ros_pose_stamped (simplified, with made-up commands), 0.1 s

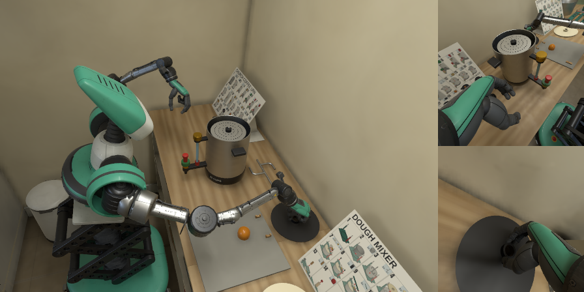R 767 -311 25, -1 -2 -100, 96 -28 -1, 28, tips 15 24 125, 24 67 125, 6 67 125, -10 40 62, -21 40 56. L 376 252 269, -29 -31 -90, -90 41 15, 37, tips 15 -20 124, 24 -73 125, 6 -73 125, -10 -40 66, -22 -39 60. Base. Camera 166 -917 1034, 27 72 -64, 95 -30 6
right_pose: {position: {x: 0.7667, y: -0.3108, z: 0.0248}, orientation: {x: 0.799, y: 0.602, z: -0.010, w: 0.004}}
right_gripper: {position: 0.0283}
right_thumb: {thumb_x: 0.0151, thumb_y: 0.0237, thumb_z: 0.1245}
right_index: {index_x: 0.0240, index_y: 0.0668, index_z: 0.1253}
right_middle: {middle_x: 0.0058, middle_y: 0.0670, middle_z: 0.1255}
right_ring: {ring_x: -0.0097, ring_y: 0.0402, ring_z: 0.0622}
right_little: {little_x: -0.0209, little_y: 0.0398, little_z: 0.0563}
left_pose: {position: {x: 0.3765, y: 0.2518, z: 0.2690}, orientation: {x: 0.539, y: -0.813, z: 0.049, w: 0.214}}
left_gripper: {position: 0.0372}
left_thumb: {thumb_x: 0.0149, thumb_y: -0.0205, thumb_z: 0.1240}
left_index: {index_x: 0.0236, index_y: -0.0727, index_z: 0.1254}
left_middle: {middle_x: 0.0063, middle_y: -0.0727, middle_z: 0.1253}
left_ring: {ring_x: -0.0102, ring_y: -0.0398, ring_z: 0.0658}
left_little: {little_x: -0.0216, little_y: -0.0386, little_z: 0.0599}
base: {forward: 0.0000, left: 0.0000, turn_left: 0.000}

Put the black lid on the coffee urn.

right_pose: {position: {x: 0.7669, y: -0.3094, z: 0.0486}, orientation: {x: 0.796, y: 0.605, z: -0.010, w: 0.002}}
right_gripper: {position: 0.0137}
right_thumb: {thumb_x: 0.0162, thumb_y: 0.0425, thumb_z: 0.1196}
right_index: {index_x: 0.0228, index_y: 0.0583, index_z: 0.1233}
right_middle: {middle_x: 0.0055, middle_y: 0.0591, middle_z: 0.1228}
right_ring: {ring_x: -0.0097, ring_y: 0.0401, ring_z: 0.0600}
right_little: {little_x: -0.0205, little_y: 0.0395, little_z: 0.0548}
left_pose: {position: {x: 0.3768, y: 0.2515, z: 0.2690}, orientation: {x: 0.539, y: -0.813, z: 0.049, w: 0.214}}
left_gripper: {position: 0.0374}
left_thumb: {thumb_x: 0.0147, thumb_y: -0.0206, thumb_z: 0.1241}
left_middle: {middle_x: 0.0063, middle_y: -0.0728, middle_z: 0.1253}
left_ring: {ring_x: -0.0103, ring_y: -0.0405, ring_z: 0.0648}
left_little: {little_x: -0.0213, little_y: -0.0386, little_z: 0.0600}
base: {forward: 0.0000, left: -0.0002, turn_left: 0.000}
